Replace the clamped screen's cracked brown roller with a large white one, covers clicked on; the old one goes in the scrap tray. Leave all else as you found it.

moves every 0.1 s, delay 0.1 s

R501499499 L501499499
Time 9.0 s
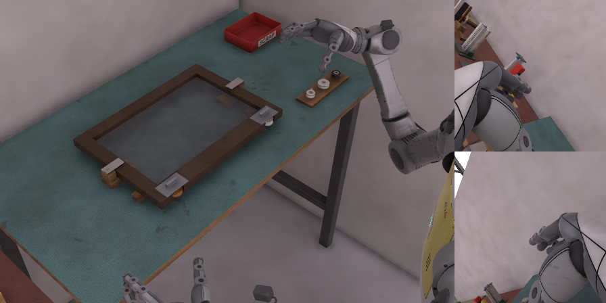C543 R548684537433511426428465560104t509490633i525612635m507613635r489613631e630765534 L475696389461513591592504539103t509510633i525388635m506387635r489387631e550764316

B503504496
B512512486
B523523474
B532532464
B537535460
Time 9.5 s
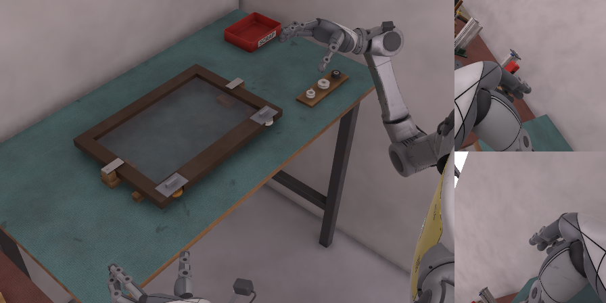C543 R547684538429511430432465564104t509490633i525612635m507613635r489613631e628765530 L466696393466513593594504534103t509510633i525388635m506387635r489387631e540764317

L500500499 B536534461
B530529466
B520520476
B508509490
hold
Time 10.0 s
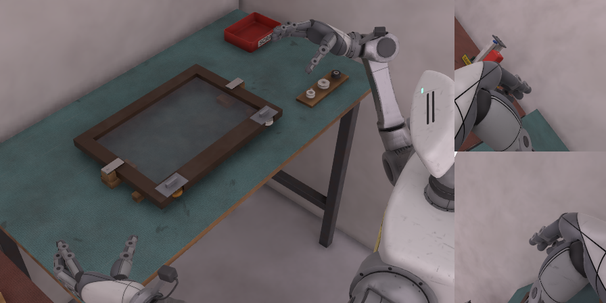C543 R542684537422511439439465571104t509490633i525612635m507613635r489613631e623765521 L444697404477513596597504523103t509510633i525388635m506387635r489387631e507764320

hold
hold
hold
hold
hold
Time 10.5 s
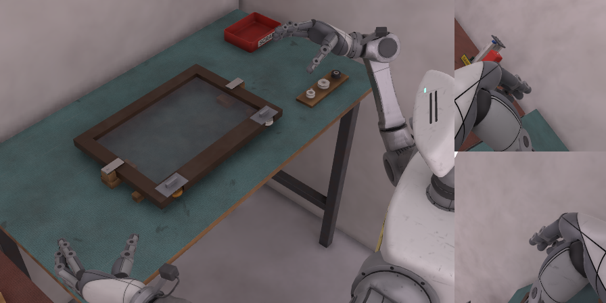C543 R542684538422511439439465571104t509490633i525612635m507613635r489613631e623765520 L444696405477513596597504523103t509510633i525388635m506387635r489387631e506764320

hold
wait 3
Li499500500m500507500r500502500
Li496500500m499528494r499521500
Li493500500m499553474r499555485
Li493500500m500553452r500562458
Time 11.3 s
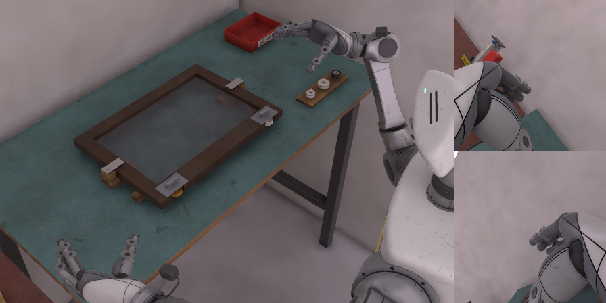C543 R543684538422511439439465571104t509490633i525612635m507613635r489613631e623765520 L445696404477513596597504523100t509510633i523387635m506400634r488394632e506764320

Lm501531459r501540444
Lr502513459
Lm501502492
Lm500501494
hold
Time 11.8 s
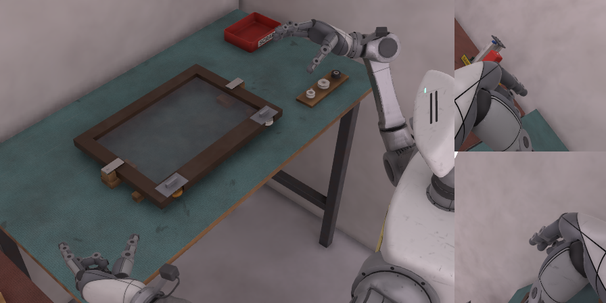C543 R543684538422511439439465571104t509490633i525612635m507613635r489613631e623765520 L445696404477513596597504523073t509510633i516388634m507453585r489457573e506764320

Lm500500498
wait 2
Ri499500500m500493500r500499500
Ri496500500m499472494r499479500
Ri493500500m499447474r499445485
Ri493500499m500447451r500438458
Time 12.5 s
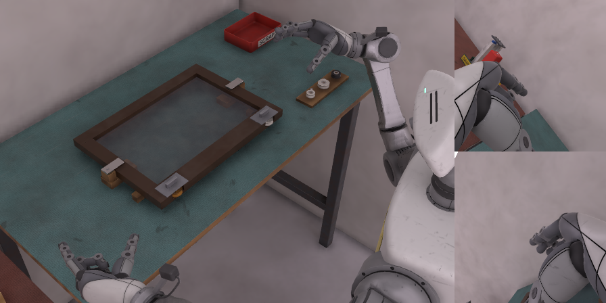C543 R543684538422511439439465571095t509490633i522612635m506591632r488597632e623765520 L445696404477513596597504523073t509510633i516388634m507453580r490457572e506764320

Rr501459444
Ri498502499m501490475r502487459
hold
Rm500499495
hold
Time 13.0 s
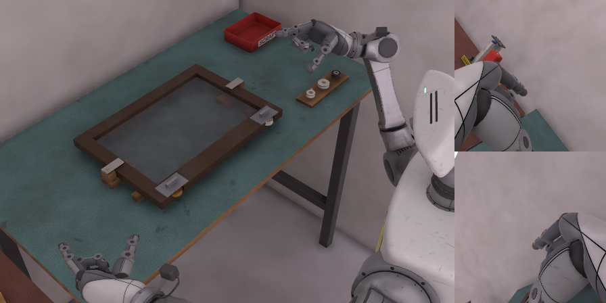C543 R543684538422511439439465571072t509490633i516609635m506547582r489543573e623765520 L445696404477513596597504523073t509510633i516388634m507453580r490457572e506764320

hold
hold
R497503495500501498500t500503501i500501500 L502501504499502500500t501497501i500503501
R492507491501502495500t501506501i500497500 L503503510497505501500t501494501i500509502
R487510487501503492500t501509500i500494500 L504505518494509501500t502491500i500512501
R484512484501503491500t502510500i500491500 L505508525492512501500t502490500i500512500
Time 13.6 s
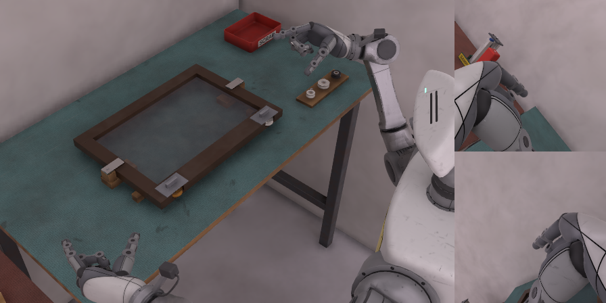C543 R541685536421514440439467572068t509493634i516608635m506547580r490543572e624764520 L445697407480515597598505519068t509507634i516392635m507453580r490457572e505763320

R483513483501504490500t502510500i500491500 L505509530491513502500t502491500i500510500
R483514483502504490500t502510500i500490500 L506510533491514502500t502490500i500510500e481488507
R483514483502504490500t502510500i500490500 L507510534490515502500t502490500i500510500e480488510
R483513483501504490500t502510500i500490500 L507510534490516502500t502489500i500510500e478486511
R483512483501504490500t502510500i500490500 L506510534490515502500t502490500i500510500e477485513
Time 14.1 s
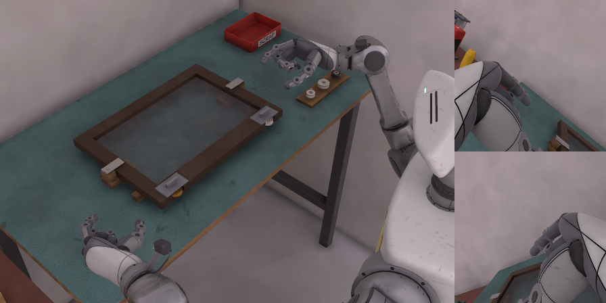C543 R530695527421531447439478576041t512511634i516591635m506547580r490543572e626760524 L449704425506533594599509491040t512489634i517413636m507453580r490457572e494755323

R483513483501504489500t502510500i500489500e489490512 L506510534490515502500t502490500i500505500e477485516
R483514483502504489500i500495500 L507510534490515502500t500502500i500501500e477485520
R482513483502504490500t500501500i500496500 L507510534490515502500t500494499i501511498m500500499r500500498e478485523
R482513483501504490500t500500501 L507510535490515502500t500502500i500502500m499500500r500500499e478485526
R483513483501504490500t500498500i500499500 L507510535490515502500t500498500m500500501e479484529
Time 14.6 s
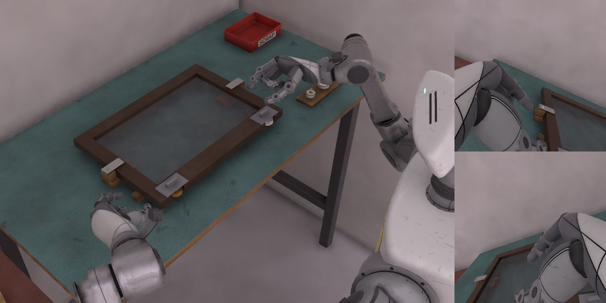C543 R521702519424545453442487580026t514522634i517580636m506546580r490543572e621756529 L453710442527548583593509464028t513481634i517422635m507453580r490457571e484749331

R483513482502503490500t500506499i500492499m500501499r500500498 L507510535490515502500t500498500i499500500m500500501e480484532
R483513482502503489500t500502500i499499500m500501500r500500499 L507509535490515502500t501484498i501515497m500500497r500500498e482484534
R483513483501504489500t500505499i500496499 L508510533490515502500t500499500i500499500m500500499r500500501
R483513484501504490500t500499500i500502500r500500501 L508511529492513502500t499502501m500500501
R485511486502503492500 L509514523495508501500t499506501i499491501m500500502
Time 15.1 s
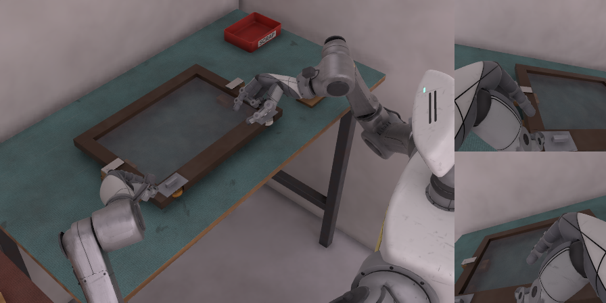C543 R511711510431560459446496584022t514524634i516576635m506547579r490543571e608750535 L458717460546564562579502438013t515471633i517430634m507453578r490457570e474740348

R489507488502502494500 L511516519
R495503493501501496500 L511515514
L509513509
R501499499 L506507504
hold
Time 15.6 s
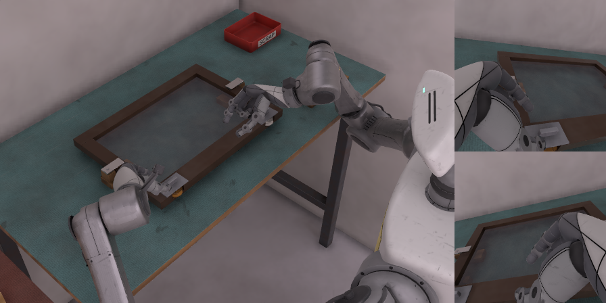C543 R506715506436567462449500586023t514523634i517578635m506547580r490543571e599746537 L463725470550567555574500433023t514477634i517421635m507453580r490457572e475741355

hold
L500499499
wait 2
R501498499
R502498498 L501498499
hold
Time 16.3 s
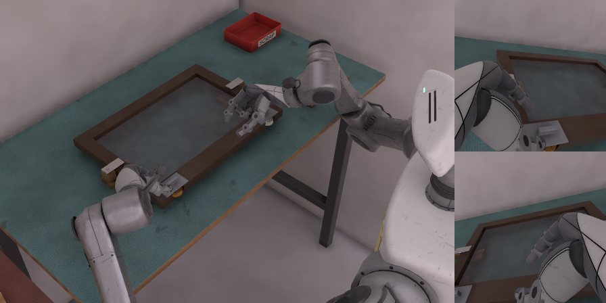C543 R506715506436567462449500586023t514523634i517578635m506547580r490543571e599746537 L463726470550567555574500433023t514477634i517421635m507453580r490457572e475742355

R501499499
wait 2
Re504494505
Re515476519
Re524460528
Re525453529
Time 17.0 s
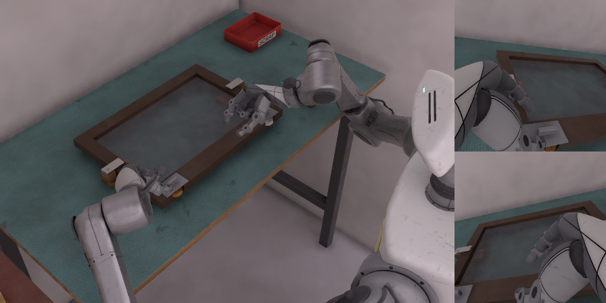C543 R506715506436567462449500586023t514523634i517578635m506547580r490543571e605736544 L463726470550567555574500433023t514477634i517421635m507453580r490457572e475742355

Re523450526
Re521448522
Re519446518
R501498499e515446514
Re513448511
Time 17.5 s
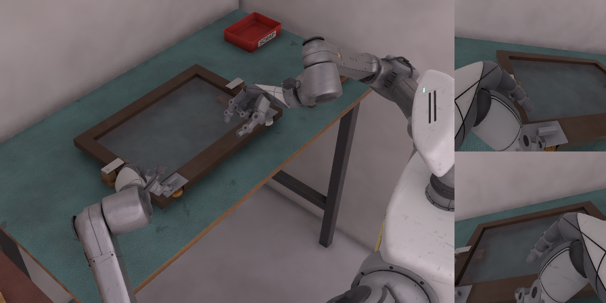C543 R506715506436567462449500586023t514523634i517578635m506547580r490543571e614714554 L463726470550567555574500433023t514477634i517421635m507453580r490457572e475742355

Re509450507
Re508453505
Re505457501 Le501501503
Re503464500
hold
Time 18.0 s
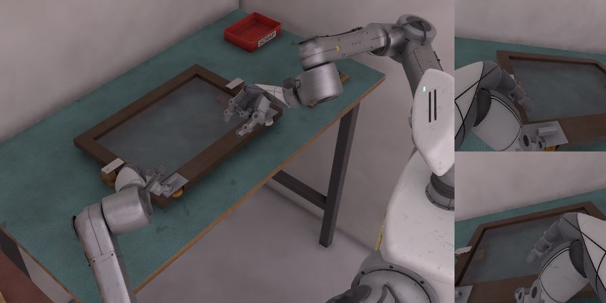C543 R506715506436567462449500586023t514523634i517578635m506547580r490543571e618688557 L463726470550567555574500433023t514477634i517421635m507453580r490457572e475742356

hold
L501499499
hold
hold
L504501502t501496500i500502500
L507503507t501495500i500504500
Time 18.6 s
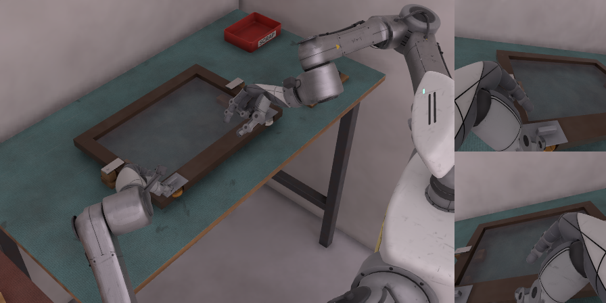C543 R506715506436567462449500586023t514523634i517578635m506547580r490543571e619683557 L463726470550567555574500433023t514477634i517421635m507453580r490457572e475742356

L510505511500501500500t501495500
L511507512t501496500i500504500
L508508508500500501500t501497500i500504500
L505508504t500497500i499504500
L502508501t500497500i499504500
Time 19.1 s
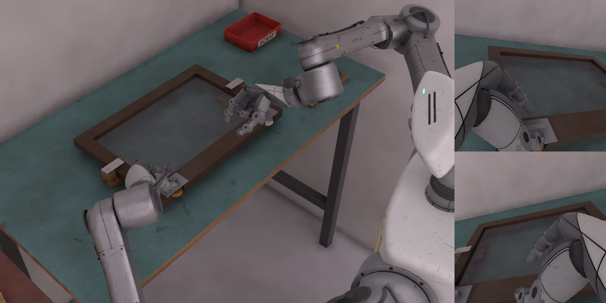C543 R506715506436567462449500586023t514523634i517578635m506547580r490543571e619683557 L468730476550567555574500432014t515470634i517427635m507453580r490457572e476745359

L500508499t501497500i500504500
Lt500497500i500505500
L500502499t500497500i500505500
L500502499t500497500i500505500
Lt501496500i501505500
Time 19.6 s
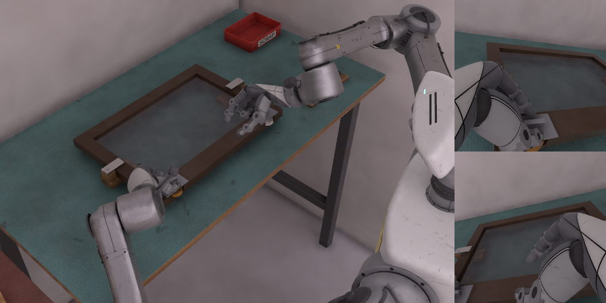C543 R506715506436567462449500586023t514523634i517578635m506547580r490543571e619683557 L468732476550567555574500432008t516467634i516433636m507453580r490457572e477745359

Lt501496500i501505500
Lt501495500i501505500
Lt501494500i500501500
Lt501493500
L500500500t502492499
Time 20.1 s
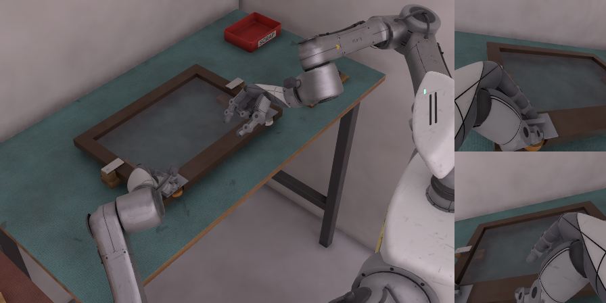C543 R506715506436567462449500586023t514523634i517578635m506547580r490543571e619683557 L468732476550567555574500432004t516465635i517438636m507453580r490457572e477745359

L500499500t502491499
L500497500t501492499
R501499499 L500496499t501492498i501507498m500500499r500500499
L501495499500500500500t502480492i503520492m500500497r500500497e502499504
L501495500t504468484i506530485m500500496
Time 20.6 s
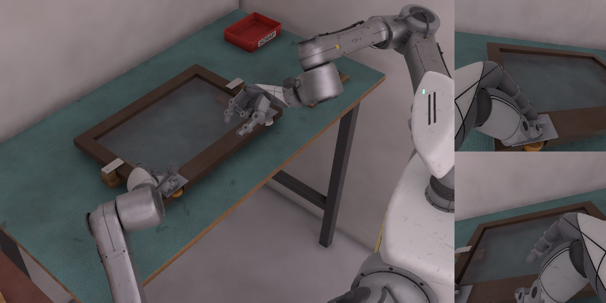C543 R506715506436567462449500586023t514523634i517578635m506547580r490543571e619683557 L468732476550567555574500432000t517459635i517439636m507453580r490457571e477745359

L500494499t504466482i506531483r500500497
L500496498t503474488i505524488m500500497r500500497
L501496499t501483493i503517493m500500497r500500497
L501497499t501485495i502514495m500500497r500500497
L501497499t501485495m500500497r500500497
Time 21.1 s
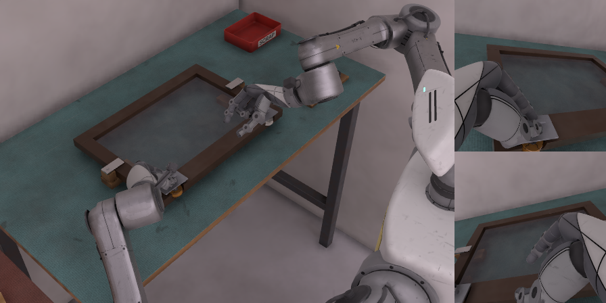C543 R506715506436567462449500586023t514523634i517578635m506547580r490543571e619683557 L468730476550567555574500432000t517459634i517440635m507453574r490457566e477744360

L500496499t501484495m500500497r500499497
L500493499t501484494m500500497r500499497
L501490499t501484494m500500497
L501493499t501484494m500500497r499499498
Lt501485494m500499497
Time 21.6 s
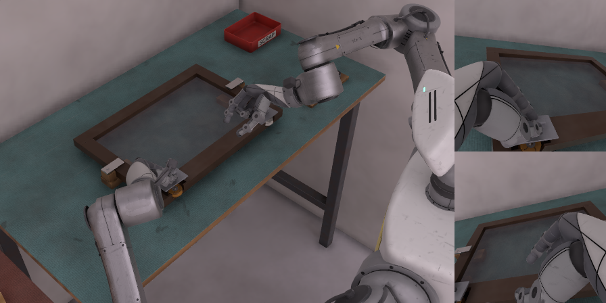C543 R506715506436567462449500586023t514523634i517578635m506547580r490543571e619683557 L468727476550567555574500432000t517458634i517440635m507452570r490456562e475743360

Lt501485494r500498499
Lt501485494
R500499498 L500498498t501486495i502514495r500499500
R495500493500502499500 L495496494t501488496i502512496
R488502487501505497500 L489493489t501489497i502510496
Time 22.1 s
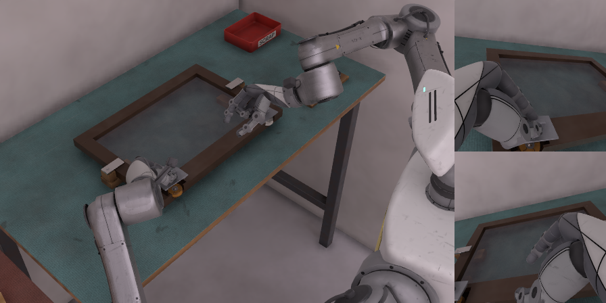C543 R506715506436567462449500586023t514523634i517578635m506547580r490543571e619683557 L468726476550567555574500432000t517459634i517440635m507451568r489453560e475742360

R478505479502508494500 L479491481t501490497
R471506472503511492500 L471489474t500490497i501509497e495493487
R468506468504513491500 L466490469t500490497i501508497e496494484
R468507466504513490500e410503471 L464493467t500491497e497493483
R468507466504513490500e417486464 L465496468t500491497e498493484
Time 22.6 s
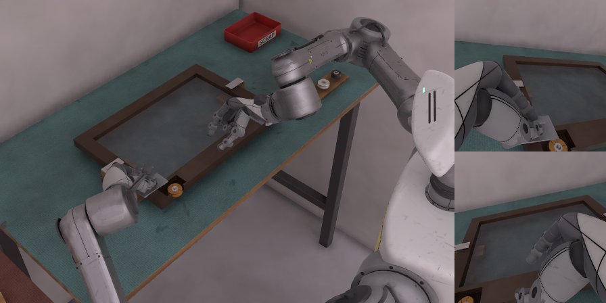C543 R492719494440576476466502594023t514523634i517578635m506547580r490543572e575690550 L453722464550567555574500432000t517459634i517440635m507451568r489453560e473738352

R468507467504513491500e427471460 L469497471t500491497e498495486
R471507470504513491500e438468458 L477498479t500491498i501507498
R475508475503511492500e450473458 L485498486t500491498
R481511481502507495500e467481469 L494499494t500492498m500500501
R487514485e479489478 Lt500492497i501508497
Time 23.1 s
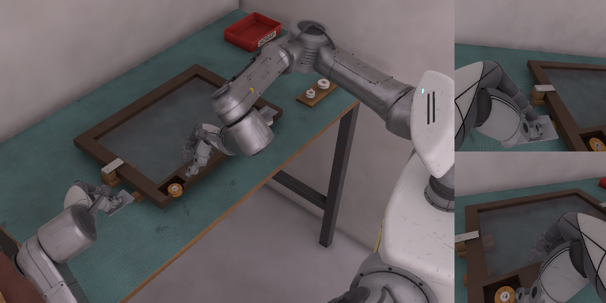C543 R477724480449586492486501599023t514523634i517578635m506547580r490543572e548678532 L440721452550567555574500432000t517459635i517439636m507451568r489453560e472736347

R491514489e488492487 L502499501t500492497
R494513493e491493489 Lt500492497
R498508496e496496495 Lt500492498r500500501
Lt500492498
Lt500492498
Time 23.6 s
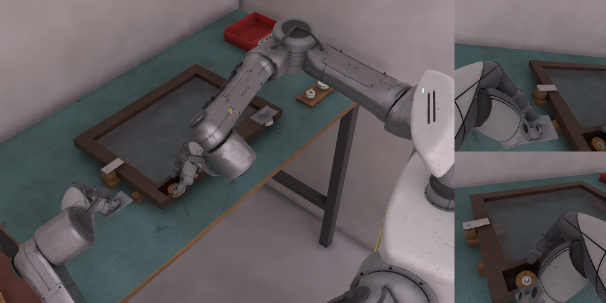C543 R472731475450586494488500599023t514523634i517578635m506547580r490543572e540673524 L439721452550567555574500432000t517459634i517439635m507451568r489453561e472736346

Lt500492497
Lt500492497
Lt500492498
R501499501 L501499501t500492498
L502499502t500492498
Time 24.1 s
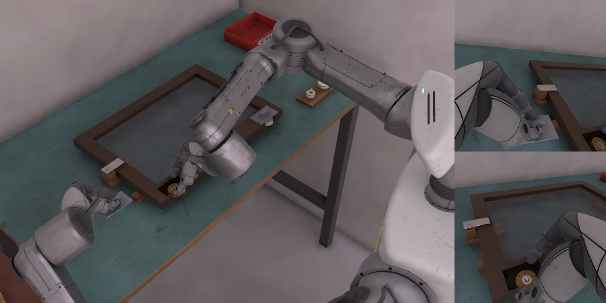C543 R472731474450586494488500599023t514523634i517578635m506547580r490543572e541673525 L439721452550567555574500432000t517459635i517440635m507451568r489453561e472736347

Lt500492497
R502499501 Lt500492497
Lt500492498
Lt500492498
R501502500 Lt500492498
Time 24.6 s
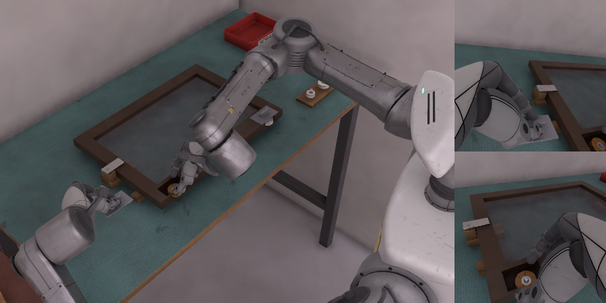C543 R472731475450586494488500599023t514523634i517578635m506547580r490543572e541673525 L440721452550567555574500432000t517459635i517440635m507451568r489453561e472736347

R502506501e498499497 Lt500492497
R503508501e499496498 Lt500492497
R502508500e498497497 Lt500492498
R502508500e498499497 Lt500492498
R501507500e498503498 Lt500492498
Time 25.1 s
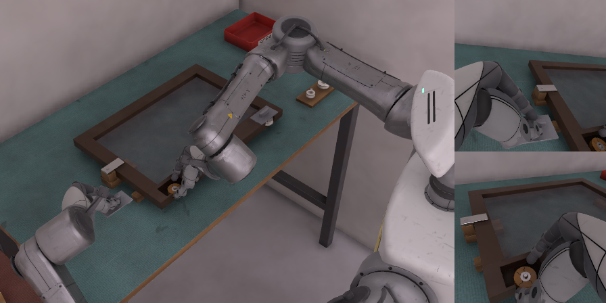C543 R472735475450586494488500599023t514523634i517578635m506547580r490543572e540671524 L440721452550567555574500432000t517459635i517440635m507451568r489453561e472736347

R501505501e498506498 Lt500492497
R501502501 Lt500492497
R502500501500500500500i499502500 Lt500492498
Lt500492498
Lt500492498
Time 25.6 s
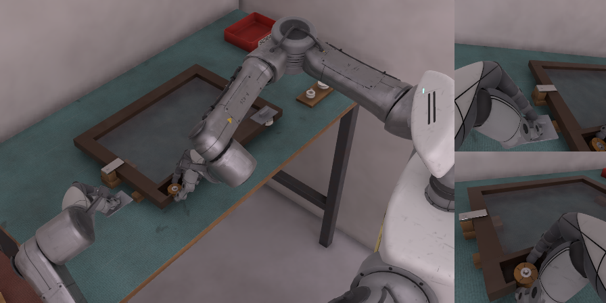C543 R472737475450586494488500599023t514523634i517577635m506547580r490543572e540672524 L440721452550567555574500432000t517459634i517440635m507451568r489453561e472736347

Rt500503500i499499500 Lt500492497
Rt501504500i500497500 Lt500492497
R501500500t501504500 Lt500492498
Rt500504500i499497500 Lt500492498
Ri499497500 Lt500492498
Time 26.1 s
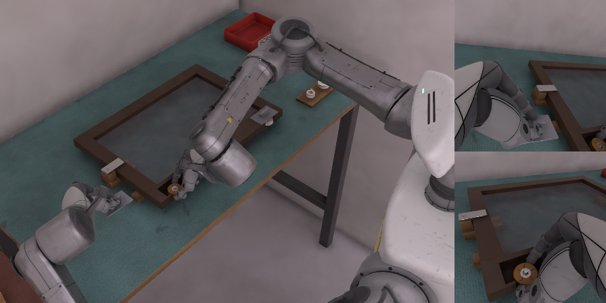C543 R472737475450587494488500599019t515527634i517575635m506547580r490543572e540672524 L440721452550567555574500432000t517459634i517440635m507451568r489453561e472736347

R501500500500500500500t500499500i499500500 Lt500492497
Rt500503499i500496499r500500499 Lt500492497
Rt500508498i501492498m500500497r500500497 Lt500492498
R502500500t501511498i501490498 Lt500492498
Rt500510498m500500497r500500497 Lt500492498
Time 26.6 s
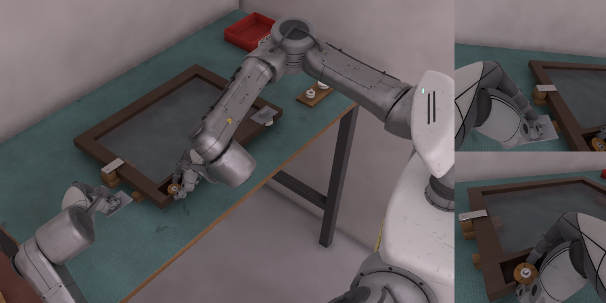C543 R472737475450587495488499599017t515528634i517574635m506547579r490544570e540672524 L440721452550567555574500432000t517459634i517440635m507451568r489453561e472736347

R501497500t500508498m500500497r500500497 Lt500492497
R501491500t500509498i501490498m500500497r500500497 Lt500492497
R501485501t500507498i501492498m500500497r500500497 Lt500492498
R502482502t500504499i500496499m500500497r500500497 Lt500492498
R503477507t500503500i500497500m500500497r500501498 Lt500492498
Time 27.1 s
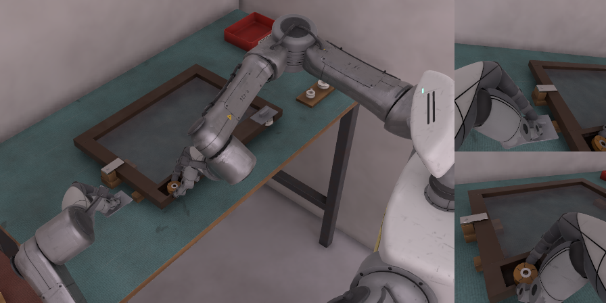C543 R472733475450587494488500599016t515528634i517574635m506547573r490544565e541669524 L440721452550567555574500432000t517460635i517440635m507451568r489453561e472736347

R505469514t500503500 Lt500492497
R508470526500501502500t500504499i500496499r499501500 Lt500492497
R512480541500502504500t500505499i500495499m500500501 Lt500492498
R515490551500503506500 Lt500492498
R515495554500504506500 Lt500492498
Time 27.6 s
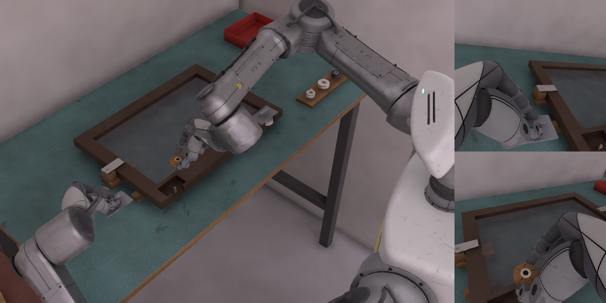C543 R475721486448585495490499599017t515528634i516574635m507547571r489545563e551662532 L440721452550567555574500432000t517460634i517440635m507451568r489453561e472736347

R515496554500504506500 Lt500492498
R515496553500503506500t500505499i501494499 Lt500492497
R516496552500503506500t500505499 Lt500492497
R516496553500504506500t500505499 Lt500492497
R516496553500504506500t500505499r500500501 Lt500492498
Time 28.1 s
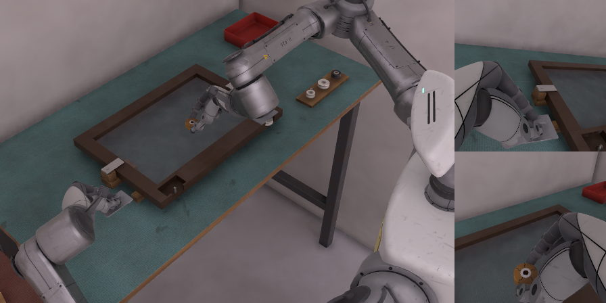C543 R483718516438579498496499600016t515528634i516574635m507547572r489545563e577663547 L440721452550567555574500432000t517459634i517440635m507451568r489453561e472736347

R515496553501503506500 Lt499492498
R515496553501503505500 Lt500492498
R515496552500503506500 L501499499t500492498
R515496552500503506500t500507499i501493499r500500499e536500504 Lt500492498
R515497552500504506500t500508498i501492498m500501499r500501498 Lt500492497
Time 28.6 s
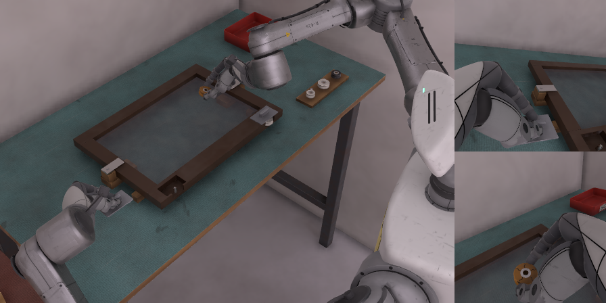C543 R490717545430572502502499600016t515528634i516574635m507547572r489545564e601664554 L440721452550567555574500432000t517460635i517440635m507451568r489453561e472736347

R515498552500504505500t500509498i501491498m500501498 Lt500492497
R515500552500503502500t500510498i501490498m500501497r500501498 Lt499492497
R514500553500503500500t500511498i501489498r500501498 Lt499492498
R514501552500504500500t500511497 Lt499492498
R514502552500504500500t500511497 Lt499492498
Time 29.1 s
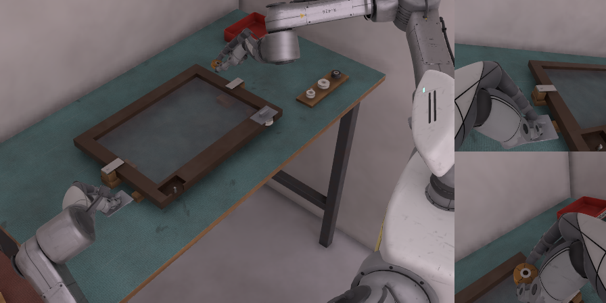C543 R498716575427568506508499600016t515529634i516574635m507549569r489546561e617665554 L440721452550567555574500432000t517460634i517440635m507451568r489453561e472736347

R514502552500504499500t500511497m500500499e505501500 Lt499492498
R514503551500503499500t500511498i502489497e501501500 Lt499492497
R513503551500503499500t500511498 Lt499492497
R513502552500504499500t500511498 Lt499492497
R514502552500504499500t500512497 Lt499492498
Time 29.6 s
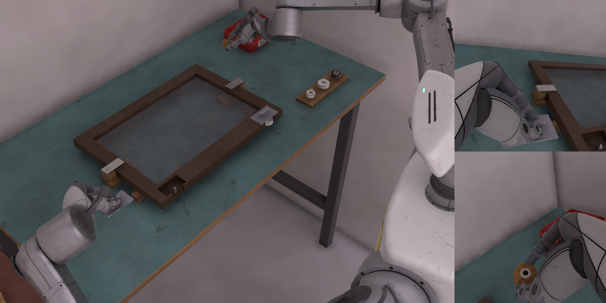C543 R505718604428569510514500599016t515528634i517573635m507549568r489547561e621666554 L440721452550567555574500432000t517459634i517440635m507451568r489453561e472736347

R514503551500504500500t500512497 Lt499492498
R513503551500504500500t500512497 Lt499492498
R512503550500503499500t500512497 Lt499492498
R511504548501503499500t500512497 Lt499492497
R510508542501503500500t500511497 Lt499492497
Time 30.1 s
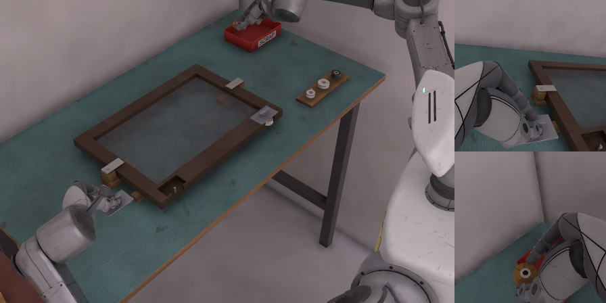C543 R514721636431571514520500598016t515529634i517573635m507549568r489547561e615673556 L440721452550567555574500433000t517460635i517440635m507451568r489453561e472736347

R508514532t500511497 Lt499492497
R506517522500502500500t500511497 Lt499492498
R503517514t500511497 Lt499492498
R501512507t500511497 Lt499492498
R500505501501500501500t500510498i501491498r500500499 Lt499492498
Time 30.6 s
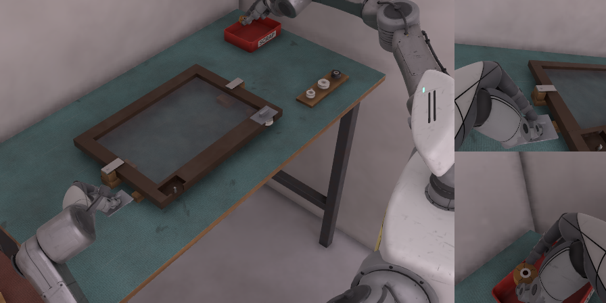C543 R518728650432571516523500597016t515529634i517573635m507549568r489547561e609681557 L440721453550567555574500432000t517460635i517440635m507451568r489453561e472736347

R500500498t500506499i500495499 Lt499492497
Rt500505499i500496499m500500502r500499501 Lt499492497
Rt500505499m500499503r500499503 Lt499492497
Rt500505499m500499503 Lt499492498
Rt500505499r500499502 Lt499492498
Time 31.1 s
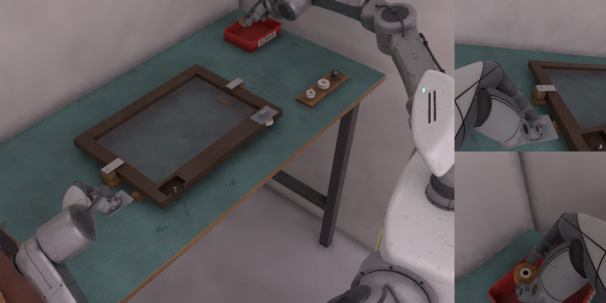C543 R518730651431571516523500597017t515528634i516574635m507548569r489546561e608682557 L440721452550567555574500432000t517460634i517440635m507451568r489453561e472736347

R499498496 Lt499492498
R499497496 Lt499492498
Lt499492497
R500498498t500505499m500500501 Lt499492497
Rt500505499r500500501 Lt499492497i501508497
